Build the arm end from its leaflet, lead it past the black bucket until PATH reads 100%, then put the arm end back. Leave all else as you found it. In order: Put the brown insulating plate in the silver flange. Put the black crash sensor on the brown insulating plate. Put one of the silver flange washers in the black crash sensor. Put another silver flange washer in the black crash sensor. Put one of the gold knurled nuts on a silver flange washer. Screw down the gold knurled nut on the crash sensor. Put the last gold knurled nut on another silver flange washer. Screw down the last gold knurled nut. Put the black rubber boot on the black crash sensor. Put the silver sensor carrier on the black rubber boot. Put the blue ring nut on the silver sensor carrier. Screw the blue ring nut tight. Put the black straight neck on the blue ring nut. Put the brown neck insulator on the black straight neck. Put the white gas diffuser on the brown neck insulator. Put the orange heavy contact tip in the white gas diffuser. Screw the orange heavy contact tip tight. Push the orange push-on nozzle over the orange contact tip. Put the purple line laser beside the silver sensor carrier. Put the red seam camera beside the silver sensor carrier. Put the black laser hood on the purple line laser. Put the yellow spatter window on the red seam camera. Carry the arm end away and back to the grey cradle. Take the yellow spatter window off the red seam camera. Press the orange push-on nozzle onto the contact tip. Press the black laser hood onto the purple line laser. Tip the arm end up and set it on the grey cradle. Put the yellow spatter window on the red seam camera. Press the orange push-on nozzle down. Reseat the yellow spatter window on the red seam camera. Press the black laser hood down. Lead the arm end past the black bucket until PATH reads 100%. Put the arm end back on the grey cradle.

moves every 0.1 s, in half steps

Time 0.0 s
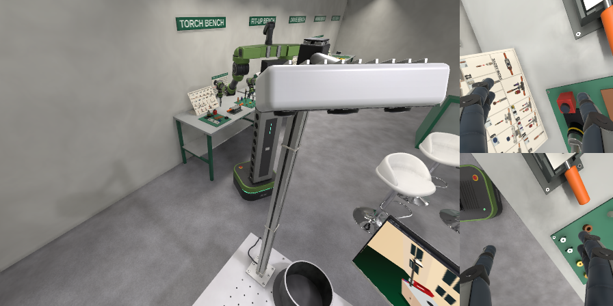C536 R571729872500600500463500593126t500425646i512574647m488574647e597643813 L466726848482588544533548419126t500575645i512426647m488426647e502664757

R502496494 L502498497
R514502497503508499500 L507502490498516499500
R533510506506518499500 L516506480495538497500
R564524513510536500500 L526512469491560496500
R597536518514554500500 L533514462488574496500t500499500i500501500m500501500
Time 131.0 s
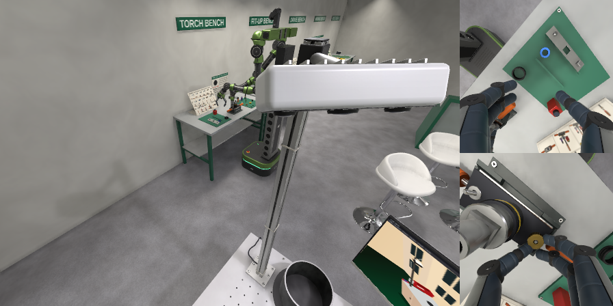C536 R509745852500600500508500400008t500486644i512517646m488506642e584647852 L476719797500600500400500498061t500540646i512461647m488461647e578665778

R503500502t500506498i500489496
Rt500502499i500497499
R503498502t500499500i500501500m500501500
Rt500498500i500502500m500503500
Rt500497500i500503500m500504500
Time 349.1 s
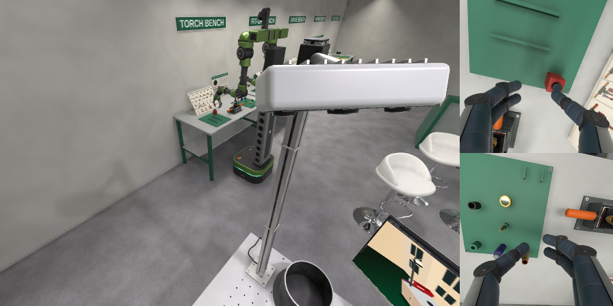C536 R550726923497600496455496411021t500480645i512519647m488519646e598664841 L462734824501600500414501552047t500532646i512468646m488469646e533665749

R559584597511534495500
R553576588509528494500
R543562571508522496500
R531544551505514496500
R522528532504508498500
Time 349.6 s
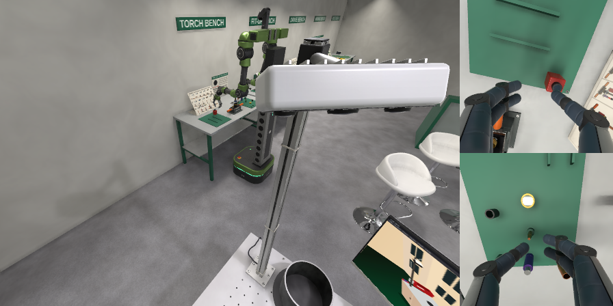C536 R560740939500600501440501420022t500480645i512519647m488519646e593662852 L462734824501600500414501552047t500532646i512468646m488469646e533665749

R514516519503506499500
R508508510
R504504505
hold
hold
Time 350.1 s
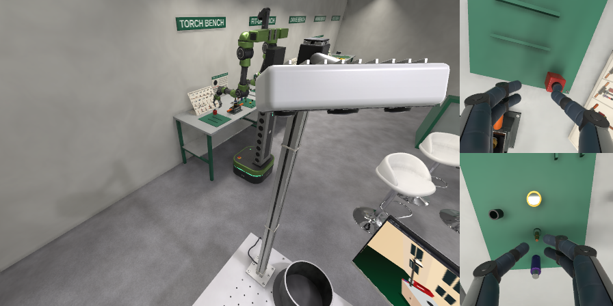C536 R561743941500600502438502422022t500480645i512519647m488519646e592661855 L462734824501600500414501552047t500532646i512468646m488469646e533665749

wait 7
R499498497
hold
hold
R501520496497498501500
R501544496497496501500
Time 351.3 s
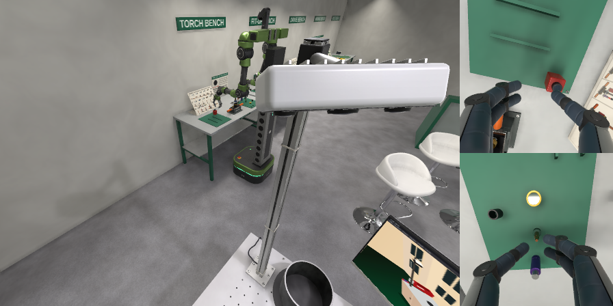C536 R561744941500600502438501422022t500480645i512519647m488519646e592661855 L462734824501600500414501552047t500532646i512468646m488469646e533665749

R501564496
R502568497
R502560497
R501546498
R501530498
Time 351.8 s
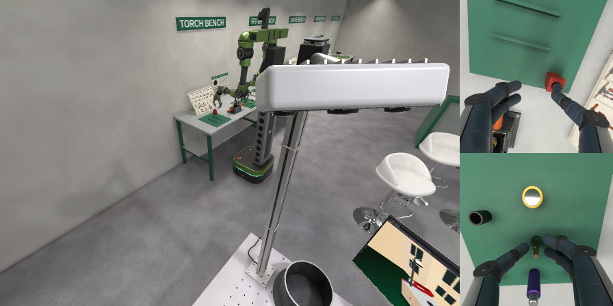C536 R561756941500600501439501421022t500480645i512519647m488519646e589659860 L462734824501600500414501552047t500532646i512468646m488469646e533665749

hold
hold
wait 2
Rt500504500i500496500m500496500
Ri500495500
Rt500505500i500495500m500496500
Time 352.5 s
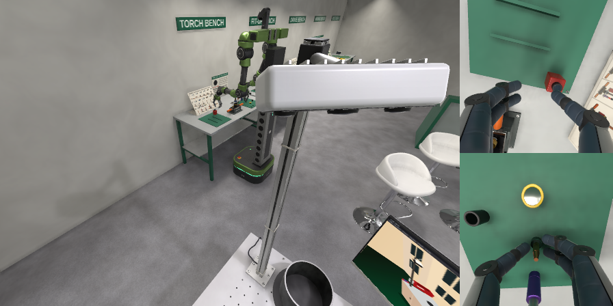C536 R561757941500600501439501421017t500482645i512516647m488517646e588658862 L462734824501600500414501552047t500532646i512468646m488469646e533665749

Rt500505500i500495500m500495500
Rt500505500i500495500
Rt500505500i500495500m500495500
Rt500505500i500495500m500495500
Rt500505500i500495500m500495500
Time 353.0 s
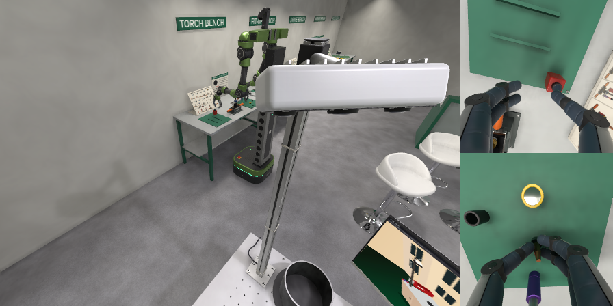C536 R561757941500600501439501421004t500489646i512510647m488511647e588658862 L462734824501600500414501552047t500532646i512468646m488469646e533665749

Rt500499500i500495500m500501500
Rt500505497i500496498m500495498
Rt500511494i500493496m500490495
Rt500516492i500491494m500486494
Ri500493496
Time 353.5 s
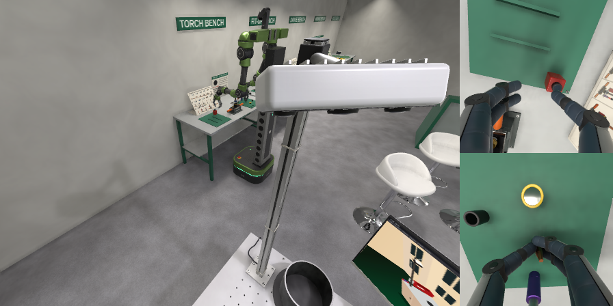C536 R561757941500600501439501421000t500492644i512502644m488511647e588658862 L462734824501600500414501552047t500532646i512468646m488469646e533665749

Rt500512495m500486494
hold
Rt500511495m500485493
hold
hold
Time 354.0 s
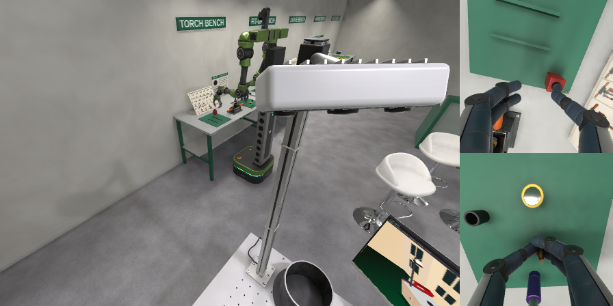C536 R561757941500600501439501421000t500493644i512501643m488511647e588658862 L462734824501600500414501552047t500532646i512468646m488469646e533665749

R501488498
R502478497
R501470496
R501468496
R499472497
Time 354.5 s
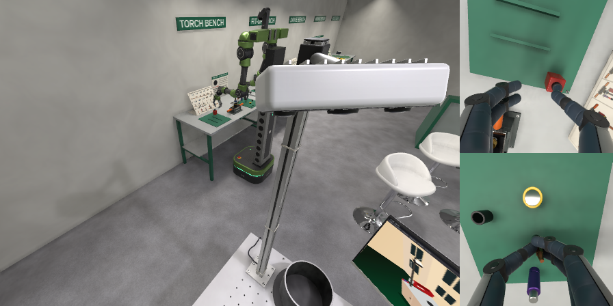C536 R561753941500600501439501421000t500493644i512501643m488511647e589659859 L462734824501600500414501552047t500532646i512468646m488469646e533665749

R501478498
R501486498
hold
hold
R501496498
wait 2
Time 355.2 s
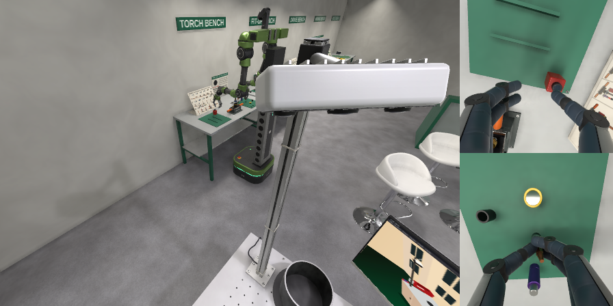C536 R561751941500600501439501421000t500493644i512501643m488511647e590660858 L462734824501600500414501552047t500532646i512468646m488469646e533665749

hold
R489476473499486502500t500510495m500484492
R476454447498472503500
R462430418498454506500
R453414399497446508500
R450404390497440508500
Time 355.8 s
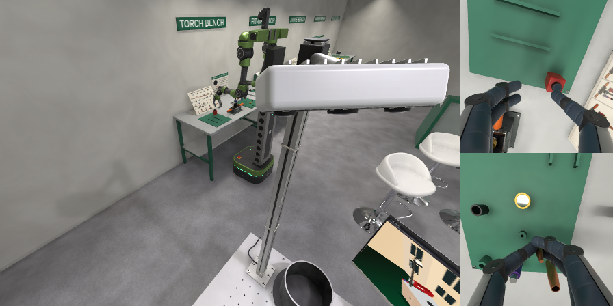C536 R557743932498600500454499411000t500493644i512501643m488511646e595663847 L462734824501600500414501552047t500532646i512468646m488469646e533665749

R448402386495438507500
R446402385494436508500
R445402386494436508500
R445400386493434507500
R446400385493436507500
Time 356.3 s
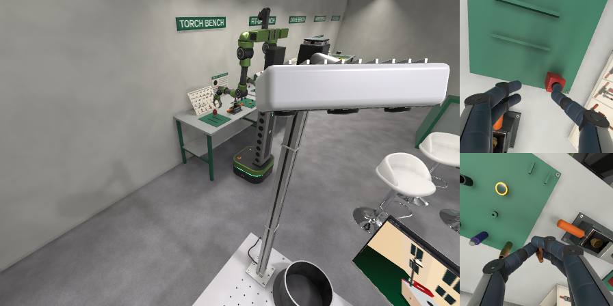C536 R546725911495600496493495400000t500493644i512501643m488511646e606665831 L462734824501600500414501552047t500532646i512468646m488469646e533665749

R446400385491436506500
R446402385491436506500
R444402384489434505500
R443402385491434503500
R443402385491436503500
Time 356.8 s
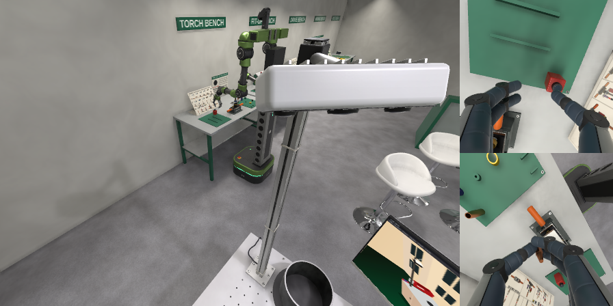C536 R535706889495599488535491407000t500493644i512501643m488511646e611665827 L462734824501600500414501552047t500532646i512468646m488469646e533665749

R445402386491436503500
R447404387489438502500
R448408393489440502500
R456422409490452500500
R467438428493464500500
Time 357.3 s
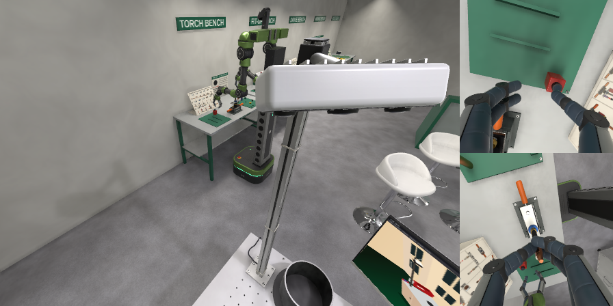C536 R525689869500598482568487428000t500493644i512501643m488511646e608665830 L462734824501600500414501552047t500532646i512468646m488469646e533665749

R477456450496478499500
R486470468497488501500
R492482480497494501500
R496490488497496501500
Rt500510496m500483492
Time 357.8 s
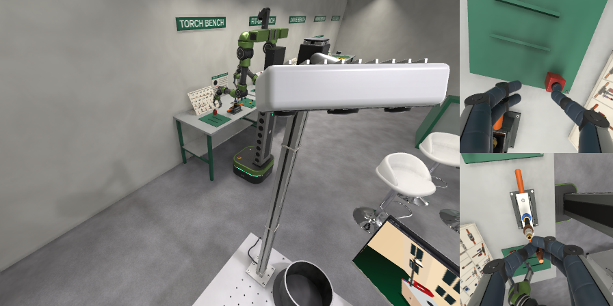C536 R522683862502598480575485435000t500493644i512501643m488511646e605665831 L462734824501600500414501552047t500532646i512468646m488469646e533665749

hold
hold
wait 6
R503498499
hold
hold
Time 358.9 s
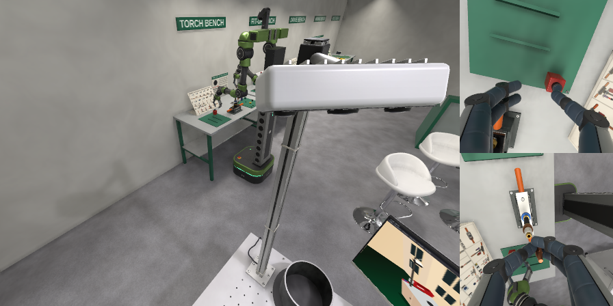C536 R522683862502598480575485436000t500492644i512501643m488511646e604665831 L462734824501600500414501552047t500532646i512468646m488469646e533665749

R497508505509500494500
R490516510517500490500
R489522512518500488500
R492524509516500491500
R498522503509500494500
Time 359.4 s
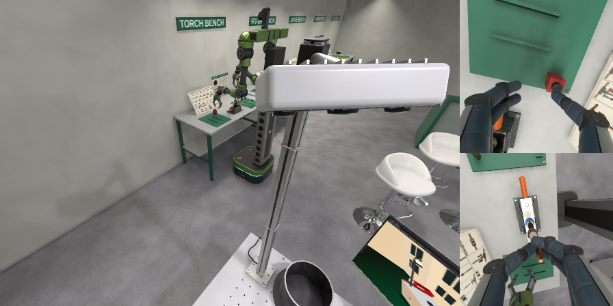C536 R520686864508599488575486435000t500492644i512501643m488511646e603665832 L462735824501600500414501552047t500532646i512468646m488469646e533665749

R500520500
R503516499
R501512498
hold
hold
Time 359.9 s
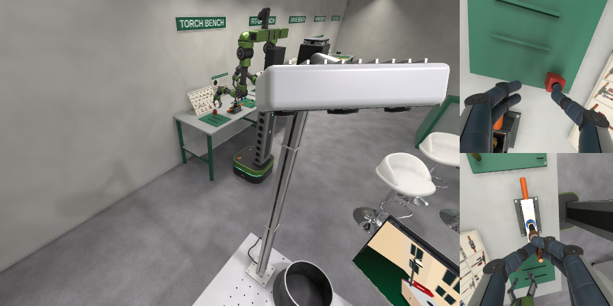C536 R520689864509599489574487434000t500492644i512501643m488511646e603665832 L462734823501600500414501552047t500532646i512468646m488469646e533665749

hold
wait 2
R506500499500536500500
R507500497500572500500
R508500496500604500500
R508500496502618501500
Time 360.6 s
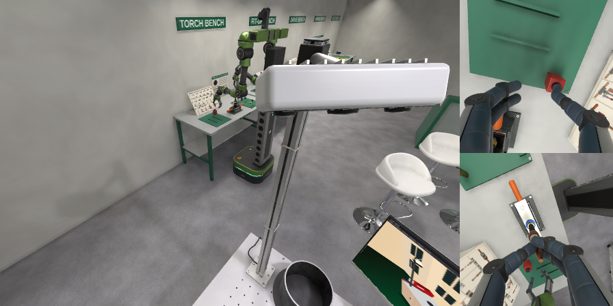C536 R521689864504599487548486413000t500492644i512501643m488510646e603665832 L462734824501600500414501552047t500532646i512468646m488469646e533665749

R509500494502622501500
R506500495502618501500t500507497i500497499m500487494
R505500496500588500500t500502499i500499499m500495498
R502500497501552498500t500499500i500501500m500501500
Rt500498500i500502500m500502500
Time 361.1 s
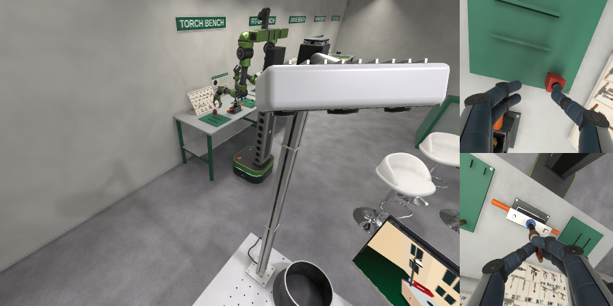C536 R521689863496599487489487401000t500491644i512501643m488512647e599665833 L462734823501600500414501552047t500532646i512468646m488469646e533665749

Rt500497500i500504500m500503500
R503500499500502500500t500496500i500505500m500504500
Rt500490501i500513502m500509500
Ri500513503m500507500
Ri500512503m500503500
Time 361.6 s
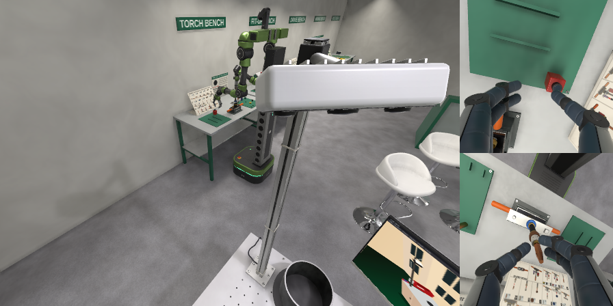C536 R521689863496599487487487402018t500481645i512514645m488520646e599665833 L462734824501600500414501552047t500532646i512468646m488469646e533665749

R501498498
hold
Ri500502500
hold
Ri500501500
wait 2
R501500496516460499500t500502500i500499500m500499500
R501500496527420497500t500507498i500495499m500495499
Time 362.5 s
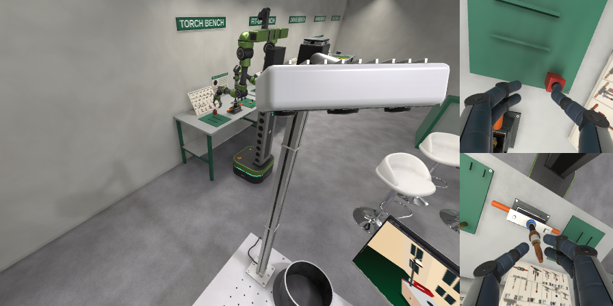C536 R521689863496599488490488401022t500480646i512519646m488519646e599665832 L462734824501600500414501552047t500532646i512468646m488469646e533665749

R501500496528386498500t500503499i500499500m500499500
R500500500519372501500t500507497i500494498m500494498
R501500503510368502500t500498501i500500501m500500501
R498498506505374503500t500501502i500498501m500497501
R497498505502406504500t500496502i500498501m500498501
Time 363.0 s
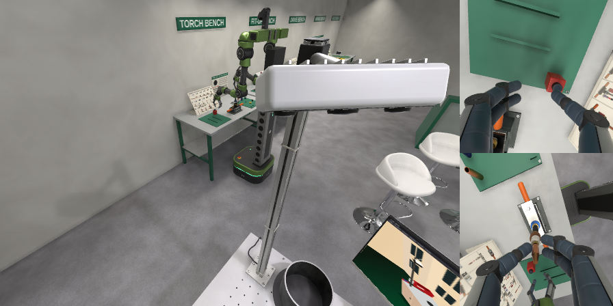C536 R521689863501600500564499423014t500484645i512516646m488516646e609665830 L462734823501600500414501552047t500532646i512468646m488469646e533665749

R498498503501450503500i500496500m500495500
R500498500501514503500i500495500m500495500
R503500495499568502500i500495500m500495500
R505500493500606500500i500495500m500495500
R505498493500624500500i500495500m500499500
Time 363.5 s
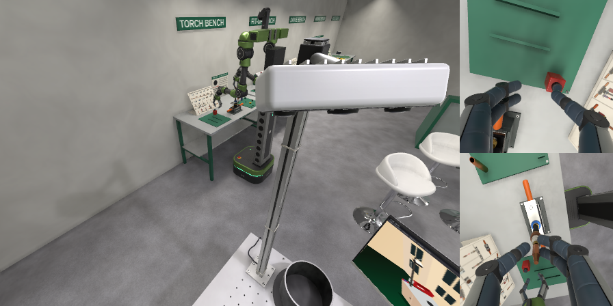C536 R521689863501600499560499420011t500482646i512509647m488510647e609665830 L462734824501600500414501552047t500532646i512468646m488469646e533665749

R502496494502630501500i500495500
R502498494502626501500t500501500i500501500m500498499
R501498496503594499500i500504500m500500499
R499498497503550499500i500508500m500503499
R502498501501488498500t500499500i500509500m500506500
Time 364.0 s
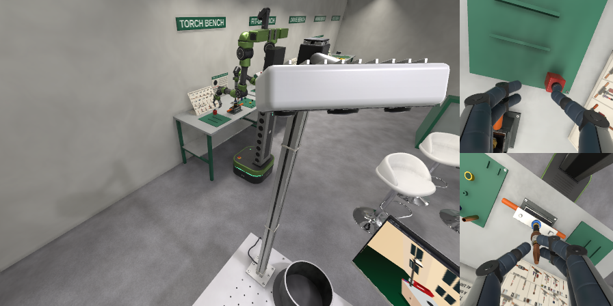C536 R521689862499600500494500400011t500483646i512510647m488511647e600665832 L462735824501600500414501552047t500532646i512468646m488469646e533665749

R503498502501434498500t500499500m500506500
R505498503500396500500
R502498504500376500500
R499498504501370503500
R497498505501374503500t500505500i500496500m500495500
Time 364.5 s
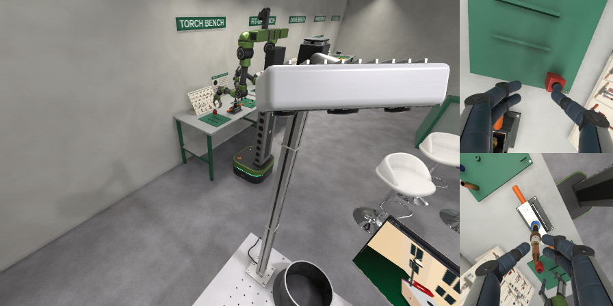C536 R521689863501600499550499414018t500482646i512517647m488517647e608665830 L462734823501600500414501552047t500532646i512468646m488469646e533665749

R495498504502408504500i500495500
R498498503502452504500t500506500i500495500m500495500
R501498498501514503500t500506500i500495500m500494500
R505498496500568500500t500506500i500495500m500495500
R505498493500606500500t500506500i500495500m500494500
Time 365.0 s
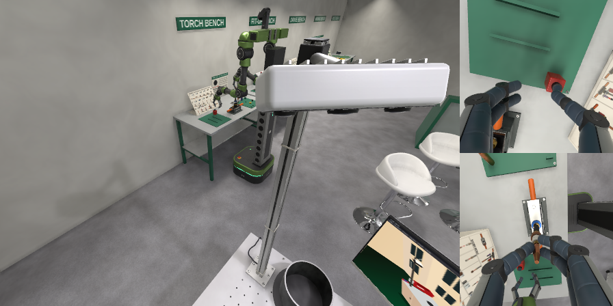C536 R521689863500600500571500430004t500489646i512510647m488511647e611665829 L462734824501600500414501552047t500532646i512468646m488469646e533665749

R505498493500624500500t500501499i500495500m500500499
R503498492502630501500t500505498i500498499m500496498
R503500492502626501500t500506497i500498499m500495498
R502498494503594499500t500502500i500501500m500498500
R501498496501550498500t500499501i500503501m500501501
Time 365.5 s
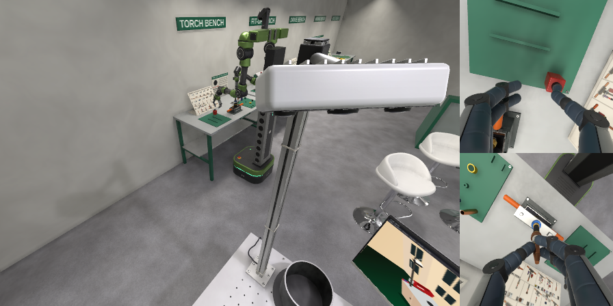C536 R521689862499600500500500400001t500490646i512506646m488510647e601665832 L462735824501600500414501552047t500532646i512468646m488469646e533665749

R500498500501486498500t500497501i500504501m500502501
R502500501500432500500t500496500i500505500m500503500
R502500504500394500500t500495500i500506500m500505500
R501498506500378500500t500493499i500508500m500507499
R498498506502370501500t500496499m500505499
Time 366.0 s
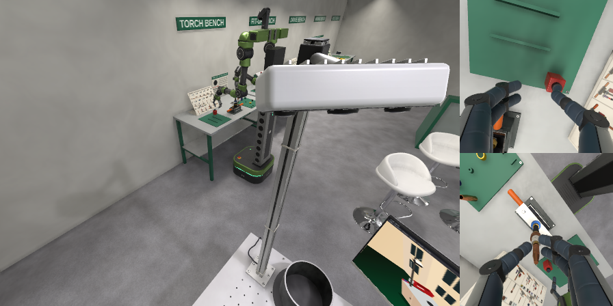C536 R521689863501600499535499406014t500483647i512513647m488515648e606665831 L462734823501600500414501552047t500532646i512468646m488469646e533665749

R497498505501374503500t500509499i500495500m500492499
R497496505502406504500t500507499i500495500m500494499
R499498502502452504500t500507500i500494500m500494500
R501498498501516503500t500501500i500494500m500494500
R503498495499568502500i500494500m500499500
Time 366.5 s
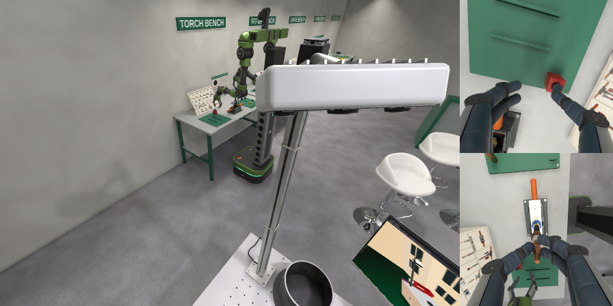C536 R521689864500600500578500437005t500488646i512510647m488511647e611665829 L462734824501600500414501552047t500532646i512468646m488469646e533665749

R505498493500606500500t500502499i500497499m500498499
R505498493500624500500t500509496i500497497m500495497
R503498492502630501500t500515493i500494496m500490496
R501498491502626501500t500513494i500494497m500491496
R500498493503594499500t500502499i500500501m500497499
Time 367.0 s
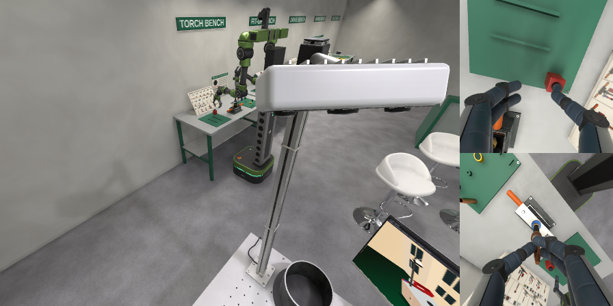C536 R521689863500600499514499401000t500491645i512502644m488511647e603665831 L462734824501600500414501552047t500532646i512468646m488469646e533665749

R499496494503558499500t500496502i500504503m500501501
Rt500494501i500506502m500503500
Rt500494501i500507501m500504500
Rt500494500i500507500m500505499
Rt500492500i500512501m500508500
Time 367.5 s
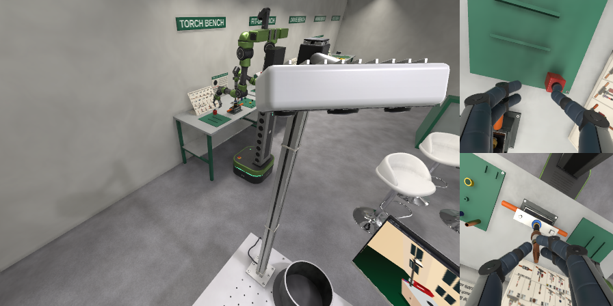C536 R521689862500600501489501401010t500484646i512509646m488514647e599665832 L462734823501600500414501552047t500532646i512468646m488469646e533665749

Rt500495500m500506500
hold
Rm500501500
hold
Ri500501500
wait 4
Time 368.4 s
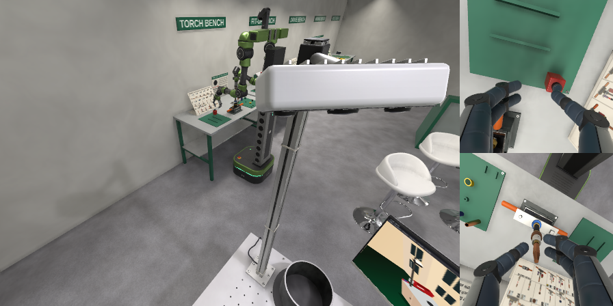C536 R521689862500600500489500401023t500479646i512519647m488520647e598665832 L462734824501600500414501552047t500532646i512468646m488469646e533665749

R504500501498460499500t500504498i500498499m500498499
R505500503498422499500t500507497i500495498m500495498
R504500505498388499500t500503499i500498499m500498499
R503500507499374502500t500505499i500496499m500496499
R501498506501370503500t500508497i500494498m500494498
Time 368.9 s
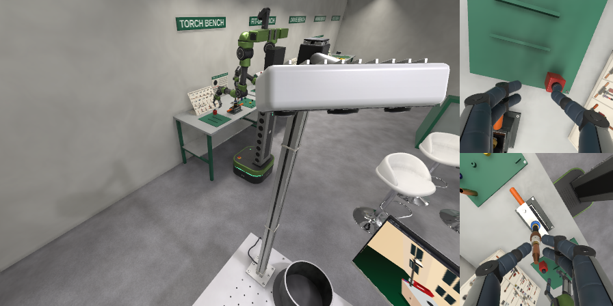C536 R521689863502600499543498410014t500485644i512516645m488516645e605665831 L462734823501600500414501552047t500532646i512468646m488469646e533665749

R498498506501374506500t500500501i500499501m500499501
R498498503502408504500t500496502i500498502m500498502
R497498501502452504500i500499502m500499502
R501498498501516503500i500496501m500496501
R503500495500568500500i500494500m500495500
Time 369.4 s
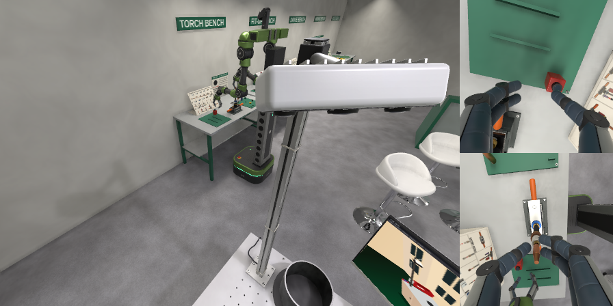C536 R521689863500600500575500434012t500483646i512512647m488512647e611665829 L462734824501600500414501552047t500532646i512468646m488469646e533665749

R505500493500604500500i500494500m500494500
R505498493500622500500i500494500m500494500
R502496494502630501500i500495500m500494500
R502498494503628499500t500503499i500499499m500498498
R501498496503596499500t500502499i500503499m500501498
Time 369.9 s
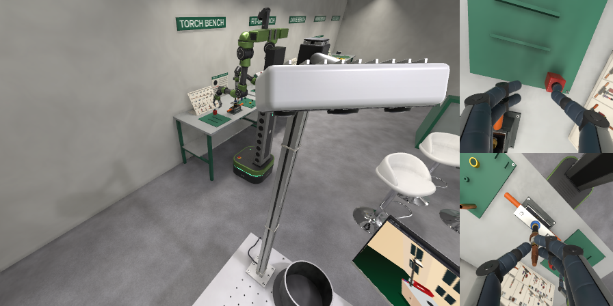C536 R521689862500600499507499400006t500484645i512505647m488509648e603665831 L462734823501600500414500552047t500532646i512468646m488469646e533665749

R499498497503550499500t500500499i500508500m500505499
R502498501501486498500t500498500i500511500m500507499
R502498504500432500500
R504498505500396500500t500498501
R501498506500378500500
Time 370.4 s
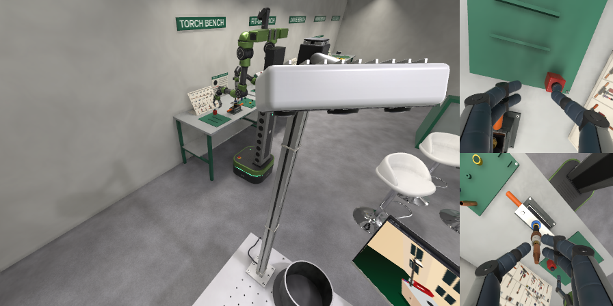C536 R521689863501600499527499404017t500482645i512516646m488516646e603665831 L462734824501600500414501552047t500532646i512468646m488469646e533665749

R499498504502370501500
R497498505501374503500t500504500i500496500m500497500
R495498504501408503500t500505500m500496500
R499498502501452503500t500505500i500496500
R501498498501516503500t500505500i500495500m500496500
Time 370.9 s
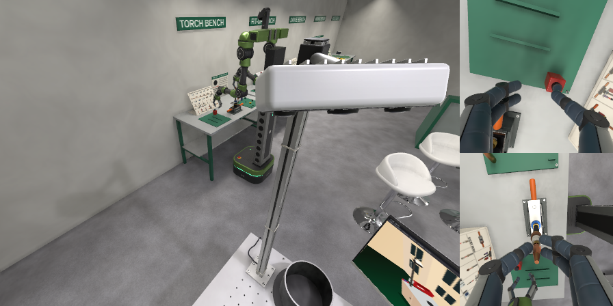C536 R521689863501600500579499438009t500486646i512513646m488513646e611665829 L462734824501600500414501552047t500532646i512468646m488469646e533665749

R505498496501568503500t500505500m500496500
R505498493500604500500t500505500i500495500m500496500
R505498493500622500500t500500499i500495500m500496500
R503498492503630499500t500500499i500495500m500501500
R503500492503628499500t500497499i500505500m500503500
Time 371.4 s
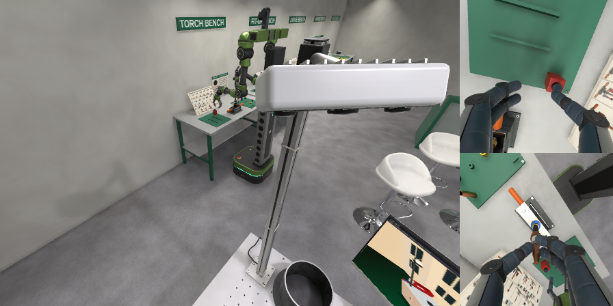C536 R521689863500600499523499403004t500487646i512506647m488511647e605665831 L462734824501600500414501552047t500532646i512468646m488469646e533665749

R502498494503596499500t500493500i500510500m500508500
R499498497503550499500t500493500
R500498500500486500500t500495500m500504500
R502498501500432500500t500499500i500503500
R502498504500394500500t500501500
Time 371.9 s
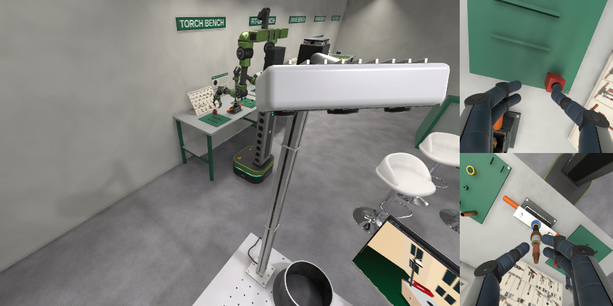C536 R521689862500600499511499401019t500481646i512516647m488517647e601665831 L462735823501600500414501552047t500532646i512468646m488469646e533665749

R501498506500376500500
R501498506502370501500
R498498506501376503500t500504500i500496500m500495500
R497498505502408504500t500505500i500495500
R498498503501452503500t500505500m500495500
